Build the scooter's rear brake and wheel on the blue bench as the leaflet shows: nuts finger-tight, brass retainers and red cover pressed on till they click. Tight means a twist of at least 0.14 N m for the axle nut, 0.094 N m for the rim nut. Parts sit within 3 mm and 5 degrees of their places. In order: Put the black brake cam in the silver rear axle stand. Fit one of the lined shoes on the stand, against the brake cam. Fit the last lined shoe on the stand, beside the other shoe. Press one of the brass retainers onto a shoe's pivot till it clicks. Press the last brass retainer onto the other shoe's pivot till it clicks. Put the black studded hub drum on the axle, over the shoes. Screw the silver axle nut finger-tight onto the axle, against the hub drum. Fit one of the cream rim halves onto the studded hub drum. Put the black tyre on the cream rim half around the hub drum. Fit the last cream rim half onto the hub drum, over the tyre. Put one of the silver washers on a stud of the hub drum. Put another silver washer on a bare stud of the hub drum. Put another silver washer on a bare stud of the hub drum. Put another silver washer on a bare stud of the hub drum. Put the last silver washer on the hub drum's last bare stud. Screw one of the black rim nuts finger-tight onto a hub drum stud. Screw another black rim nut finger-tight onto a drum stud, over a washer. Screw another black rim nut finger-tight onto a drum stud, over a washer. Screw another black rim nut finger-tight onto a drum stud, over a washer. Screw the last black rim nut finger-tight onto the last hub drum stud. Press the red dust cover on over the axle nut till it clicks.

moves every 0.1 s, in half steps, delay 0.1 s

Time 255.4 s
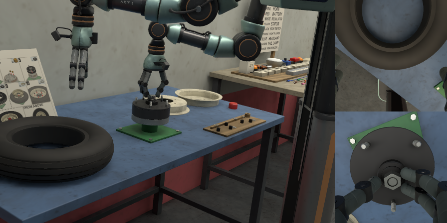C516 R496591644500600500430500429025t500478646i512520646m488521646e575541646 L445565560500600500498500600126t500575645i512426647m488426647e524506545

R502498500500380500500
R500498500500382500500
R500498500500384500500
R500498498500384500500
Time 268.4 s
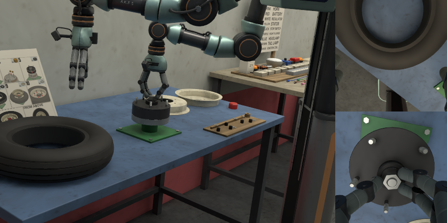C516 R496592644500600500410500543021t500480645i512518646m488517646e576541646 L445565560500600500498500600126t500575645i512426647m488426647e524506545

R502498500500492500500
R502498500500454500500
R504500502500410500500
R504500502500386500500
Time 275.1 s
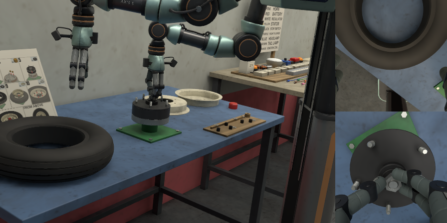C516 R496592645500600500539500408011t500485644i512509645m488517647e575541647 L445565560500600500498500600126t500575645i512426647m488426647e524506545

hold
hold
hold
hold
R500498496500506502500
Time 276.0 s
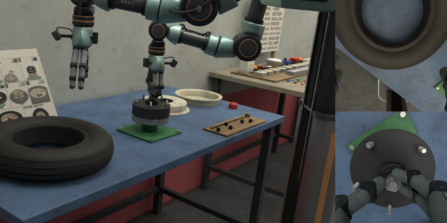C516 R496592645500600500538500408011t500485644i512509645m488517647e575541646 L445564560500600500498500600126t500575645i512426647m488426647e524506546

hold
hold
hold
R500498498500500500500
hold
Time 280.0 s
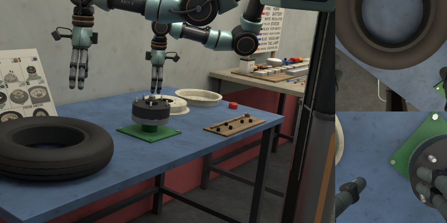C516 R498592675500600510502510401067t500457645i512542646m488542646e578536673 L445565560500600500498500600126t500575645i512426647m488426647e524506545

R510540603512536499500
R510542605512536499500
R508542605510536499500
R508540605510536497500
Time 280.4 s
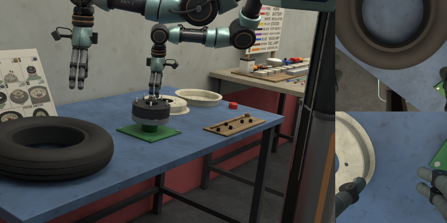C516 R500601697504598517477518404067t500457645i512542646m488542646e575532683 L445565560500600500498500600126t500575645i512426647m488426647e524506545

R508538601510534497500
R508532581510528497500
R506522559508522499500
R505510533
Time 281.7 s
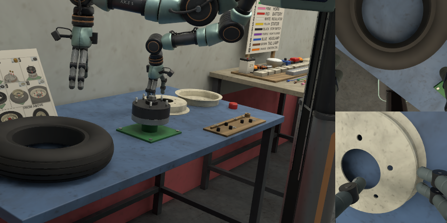C516 R501610719512597523453526415067t500457645i512542646m488542646e567528686 L445565560500600500498500600126t500575645i512426647m488426647e524506545

R500508496
R500520496
R500524496
R502524496
R502520498
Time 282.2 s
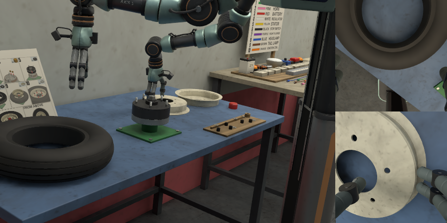C516 R501615719513597522453526415067t500457645i512542646m488542646e564529684 L445565560500600500498500600126t500575645i512426647m488426647e524506545

R502520498
R502518498
R502518496
R500512498
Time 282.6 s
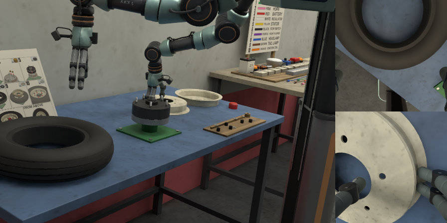C516 R501619719513597522453526415067t500457645i512542646m488542646e562529682 L445565560500600500498500600126t500575645i512426647m488426647e524506545

hold
R502500500
Rt500504500i500496500m500496500
Rt500512500i500488500m500488500
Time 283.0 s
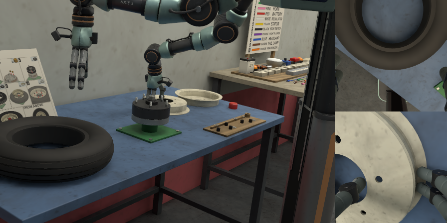C516 R500621719512597522453526415067t500457645i512542646m488542646e561529681 L445565560500600500498500600126t500575645i512426647m488426647e524506545

Rt500512500
Rt500501500i500500501m500500501
Rt500511498i500492499m500492499
Rt500525493i500482496m500482496
Rt500535488i500473493m500474493
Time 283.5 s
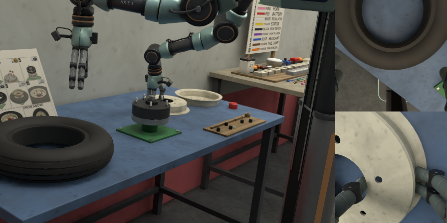C516 R501621719512597522453525415057t500463646i512537647m488537647e561529681 L445565560500600500498500600126t500575645i512426647m488426647e524506545

Rt500533488
R502496498t500535487i500471492m500471492
hold
hold
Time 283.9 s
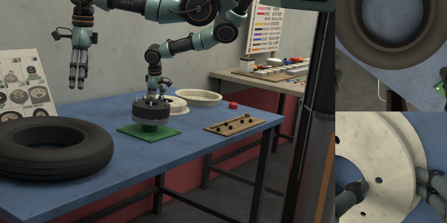C516 R501621719512597522453525415054t500465645i512536646m488536646e561529682 L445565560500600500498500600126t500575645i512426647m488426647e524506546

Ri500471493
hold
R502494498
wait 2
R502490498
R502486498
R502482498
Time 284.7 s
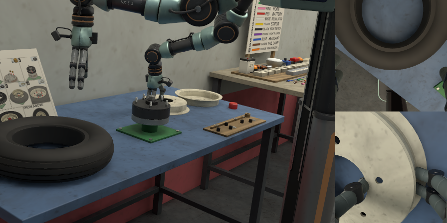C516 R501620719512597521453525415054t500465645i512536646m488536646e562529682 L445565560500600500498500600126t500575645i512426647m488426647e524506545

R502484498
R502486498
R502488496
R502490496504500498500
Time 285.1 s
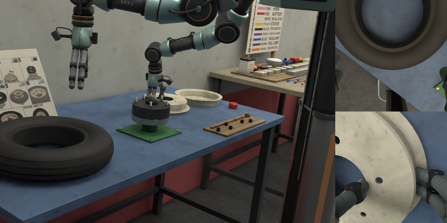C516 R501619719512597522453525415054t500465645i512536646m488536646e563529683 L445565560500600500498500600126t500575645i512426647m488426647e524506545

hold
hold
R502492498 L504496496
R502484498e494488497 L504486496e496484500
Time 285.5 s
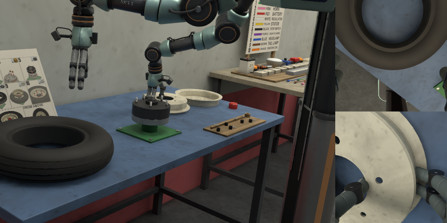C516 R501619719512597522453526415054t500465645i512536646m488536646e563529682 L445565560500600500498500600126t500575645i512426647m488426647e524506545

R502468498e494472497 L504472496e496468500
R502450498e496458500 L502454498e496452500
R502442498e500456502 L504446496e496450500
R502442496e500458502 L504446496e496452500
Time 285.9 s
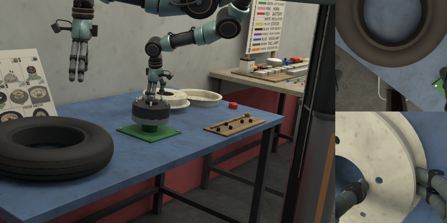C516 R501611719512597522453525415054t500465645i512536646m488536646e564522683 L445557560500600500498500600126t500575645i512426647m488426647e524499546

R502448496e496458500 L504454496e496454500
R502462498e488458495 L504466498e496452500
Re485470491 Le496466498
hold
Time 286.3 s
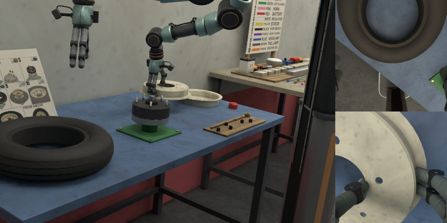C516 R501604719512597522453526415054t500465645i512536646m488536646e563514682 L445550560500600500498500600126t500575645i512426647m488426647e524491546

R502494496
hold
hold
R498484480504508500500
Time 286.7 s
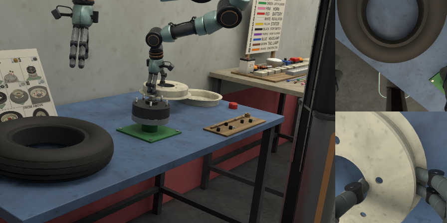C516 R501604719512597522453526415054t500465645i512536646m488536646e563514682 L445550560500600500498500600126t500575645i512426647m488426647e524491545

R490472457504516500500 L504496496
R483462430502522498500
R478454416502528498500
R473450405502532500500
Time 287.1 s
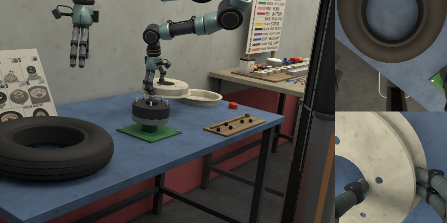C516 R497598707515597521441526423054t500465645i512536646m488536646e563516678 L445550560500600500498500600126t500575645i512426647m488426647e524491545

R471446403502534500500
R473448403500532498500
R475450405500532498500
R475452403502532500500
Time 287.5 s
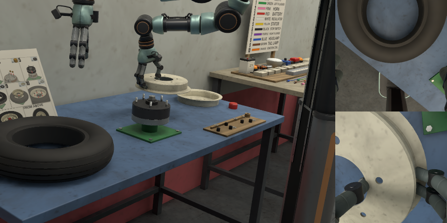C516 R491588687519597516425525439054t500465645i512536646m488536646e559519669 L445550560500600500498500600126t500575645i512426647m488426647e524491545

R473454403502532500500
R473464399500532498500
R472474397500534498500
R472490395500534498500
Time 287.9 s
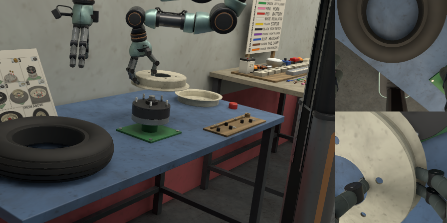C516 R485582667522597511412525459054t500465645i512536646m488536646e553519657 L445550560500600500498500600126t500575645i512426647m488426647e524491546

R472502397500532498500
R473520403500530498500
R476532413500530500500
R486538436500526500500
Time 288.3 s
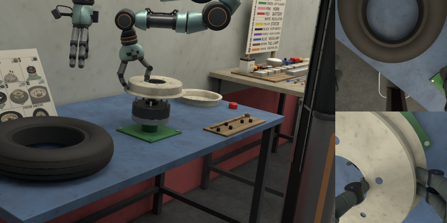C516 R479587646524597506405525480054t500465645i512536646m488536646e544516644 L445550560500600500498500600126t500575645i512426647m488426647e524491546

R493532465500518500500
R499518486
hold
R504496500500500498500
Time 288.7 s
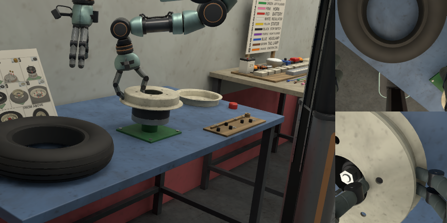C516 R478592642524597504404524487054t500465645i512536646m488536646e542514642 L445550560500600500498500600126t500575645i512426647m488426647e524491546

hold
hold
R502494498
R502498498
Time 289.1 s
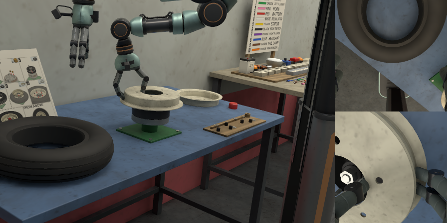C516 R478592642524597504404524487054t500465645i512536646m488536646e542514642 L445550560500600500498500600126t500575645i512426647m488426647e524491546

R502502498
R502506498498502500500
R504506498
R504506498500500498500
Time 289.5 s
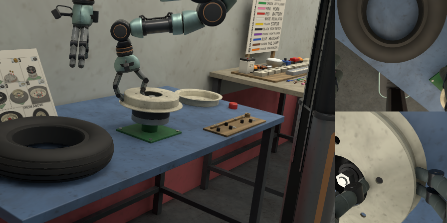C516 R478594642523597503404523488054t500465645i512536646m488536646e541514643 L445550560500600500498500600126t500575645i512426647m488426647e524491546

R502504498
R502504498
R504506500
R504506500
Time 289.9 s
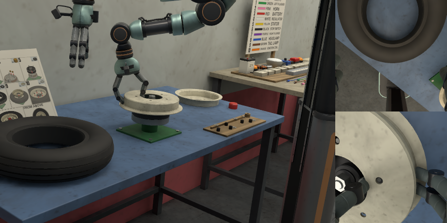C516 R478596642523597503404524488054t500465645i512536646m488536646e540513642 L445550560500600500498500600126t500575645i512426647m488426647e524491546

R504504498
R502504498
R502506498t500533489i500471492
R502506498
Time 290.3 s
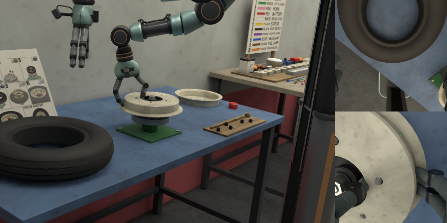C516 R478599642524597503404524488053t500466645i512536646m488536646e539512642 L445550560500600500498500600126t500575645i512426647m488426647e524491546

R502504498
R502504500
R502504500
R502494498
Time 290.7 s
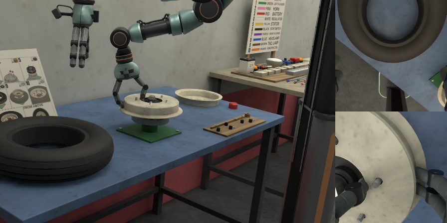C516 R478600642524597503404524488053t500465645i512536646m488536646e537511642 L445550560500600500498500600126t500575645i512426647m488426647e524491546

hold
hold
hold
hold
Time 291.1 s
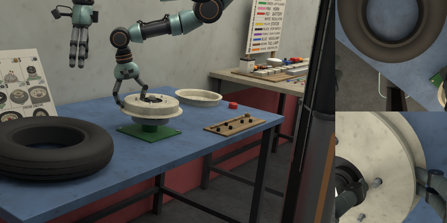C516 R478600642524597503404524488053t500465645i512536646m488536646e538512642 L445550560500600500498500600126t500575645i512426647m488426647e524491545

hold
R502498500500500500500t500519496i500483497m500484497
R502498500500502500500t500502500i500498500m500498500
Rt500499500i500501500m500501500
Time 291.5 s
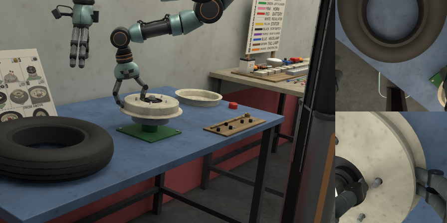C516 R478599642523597503403523488055t500464645i512536646m488536646e538512643 L445550560500600500498500600126t500575645i512426647m488426647e524491546

R504498498t500499500i500503500m500502500
Rm500501500
Ri500501500
Rt500497500i500501500m500502500
hold
Rt500498500
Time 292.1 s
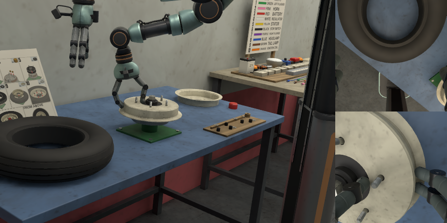C516 R478600641524597503404524489061t500461645i512539646m488539646e538511642 L445550560500600500498500600126t500575645i512426647m488426647e524491546

Rt500498500
Rt500499500
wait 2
R504494500
R504488500
R504480500
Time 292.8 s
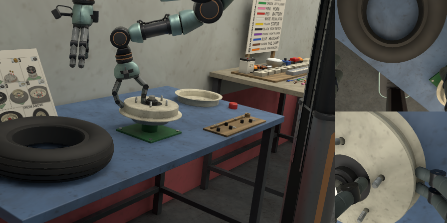C516 R478599642524597503404524489062t500460645i512539646m488539646e538512642 L445550560500600500498500600126t500575645i512426647m488426647e524491546

R504470500
R502462498
R504458498
R502458498
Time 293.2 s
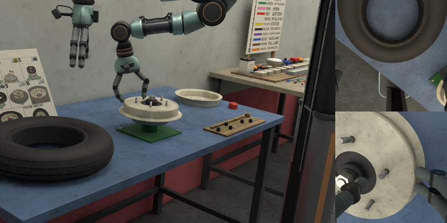C516 R478592642523597503404524489062t500460645i512539646m488539646e542514642 L445550560500600500498500600126t500575645i512426647m488426647e524491546

R502472500
hold
hold
hold
hold
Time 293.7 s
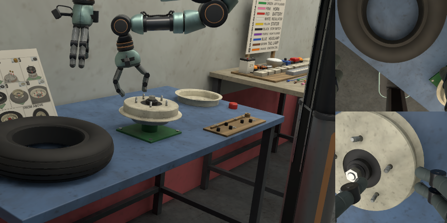C516 R478589642524597503404524489062t500460645i512539646m488539646e542515642 L445550560500600500498500600126t500575645i512426647m488426647e524491546

hold
R504498500
hold
hold
R502498500
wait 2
B501502499
B503506498
R502498498 B506513495
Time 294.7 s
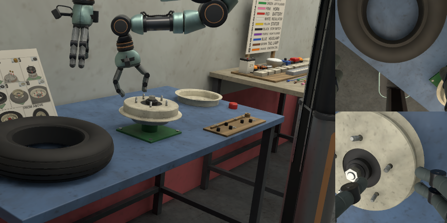C516 R478589642524597503404524489062t500460645i512539646m488539646e542515642 L445550560500600500498500600126t500575645i512426647m488426647e523491545

B510521492
B513528489
B516535487
B519541485
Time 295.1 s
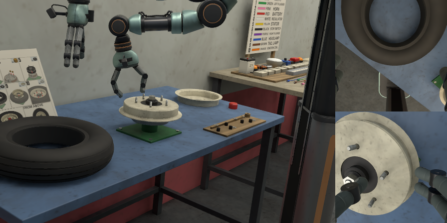C516 R475589636524597502403524491062t500460645i512539646m488539646e539514633 L440550555500600500500500600126t500575645i512426647m488426647e517491536

B522546482
B525551480
B527555479
B529560477
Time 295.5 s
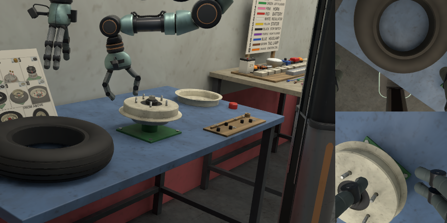C516 R469589623524597501403524496062t500460645i512539646m488539646e532515616 L430550543500600500506500600126t500575645i512426647m488426647e505491521

B531564475
B532566475
B532566475
B533569474
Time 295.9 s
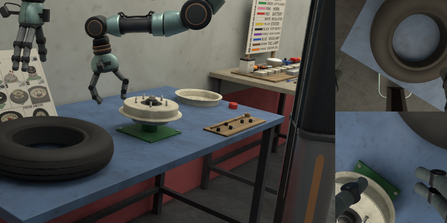C516 R459589605524597499403524503062t500460645i512539646m488539646e521515594 L414550529500600500512500599126t500575645i512426647m488426647e488491501

B533568473
B533567474
B532566474
B531564475
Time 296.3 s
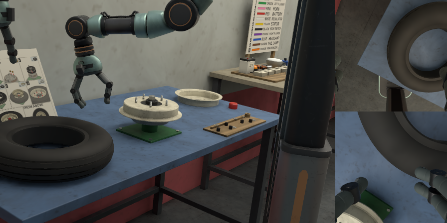C516 R448589588524597498403524510062t500460645i512539646m488539646e509515572 L397550515500600500520500598126t500575645i512426647m488426647e469491482

B530561477
B528557478
B525553480
B522548482
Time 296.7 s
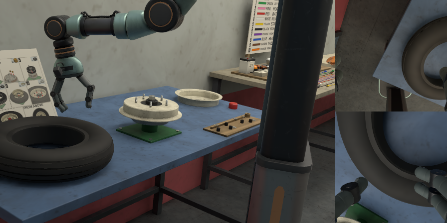C516 R436589574524597496404524517062t500460645i512539646m488539646e497515554 L381550504500600500527500596126t500575645i512426647m488426647e451491467

B520542484
B517536486
B514529489
B510522492
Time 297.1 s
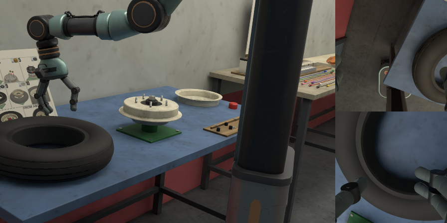C516 R428589564523597495405524521062t500460645i512539646m488539646e489515543 L370550497500600500531500595126t500575645i512426647m488426647e439491458

B507515494
B503507497
hold
hold
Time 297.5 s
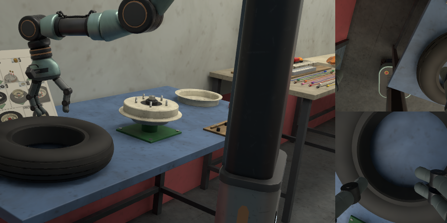C516 R425589561523597495406524522062t500460645i512539646m488539646e487515540 L366550495500600500532500595126t500575645i512426647m488426647e436492455

hold
hold
hold
hold
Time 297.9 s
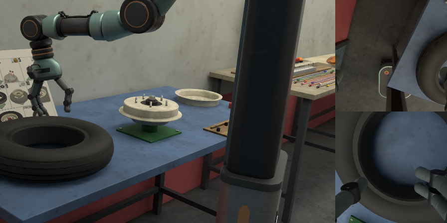C516 R426589562523597495405524522062t500460645i512539646m488539646e487515540 L367550496500600500532500595126t500575645i512426647m488426647e436491455

hold
hold
hold
Rt500499500i500501500m500501500
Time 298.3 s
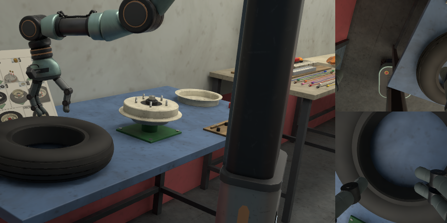C516 R426589562523597495405524522062t500460645i512539646m488539646e487515540 L367550496500600500532500595126t500575645i512426647m488426647e436491455

Rt500488501i500512501m500512501
Rt500466498i500534498m500530498
Rt500449488i500547491m500549490
Rt500450480i500551481m500549484
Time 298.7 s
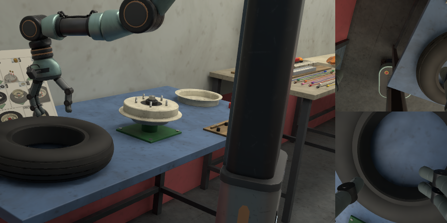C516 R426589562523597495405524522101t500440646i512559647m488557647e487515540 L367550496500600500532500595126t500575645i512426647m488426647e436491455

Rm500534485
Rt500484488i500519488m500519488
Rt500493494
hold
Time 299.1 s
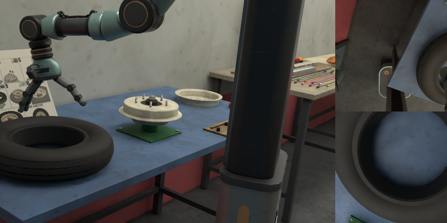C516 R426589562523597495405524522126t500402630i512601630m488599631e487515540 L367550496500600500532500595126t500575645i512426647m488426647e436491455

Rt500498497i500501499
R500498498502500502500t500506505i500492505m500493504
R498500496503504508500t500512510i500487508m500487508
R497502494504508516500i500487508m500487508
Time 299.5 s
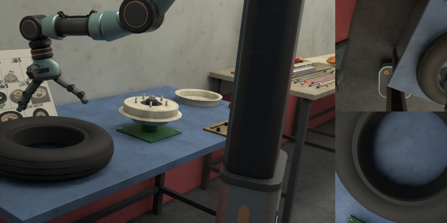C516 R425589562522597495405523523126t500401628i512598631m488598631e488515540 L367550496500600500532500595126t500575645i512426647m488426647e436491455

R493504491506510525500t500501501i500499501m500499501
R493506491507510527500t500511506i500490505m500491505
R493506491508510525500t500502501i500499501m500498501
R495502493504506516500t500511507i500490506m500489506
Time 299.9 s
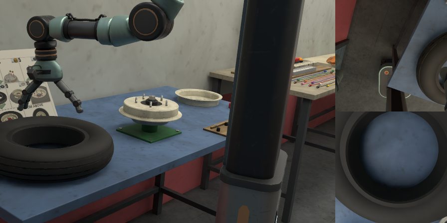C516 R423591560506600499405506530126t500411636i512588637m488589637e496520536 L367550496500600500532500595126t500575645i512426647m488426647e436491455

R498500496503502508500t500518508i500485507m500484507
Rt500497499i500500501m500501500
Rt500494497i500505497
Rm500509496
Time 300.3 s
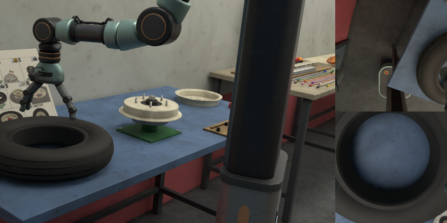C516 R423591560500600501405500532126t500419641i512580642m488580642e498521535 L367550496500600500532500595126t500575645i512426647m488426647e436491455

R502502498
R502518498
R502536498
R504556496
